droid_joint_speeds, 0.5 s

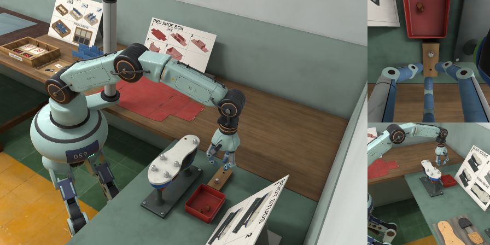R joints -32 45 51 -7 74 -140, 542 336 116, 1 -1 -100, -99 13 -1, 26, tips 0 -21 146, 19 11 147, -18 10 147. Torso joints 175. Camera 1125 -283 915, -64 48 -60, 57 82 5

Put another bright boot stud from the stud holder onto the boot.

[0.01, 0.06, 0.08, -0.01, -0.13, 0.01, 0.81, 0.000, 0.000, 0.000, 0.000, 0.000, 0.000, 0.000, 0.000, 0.000, 0.000]
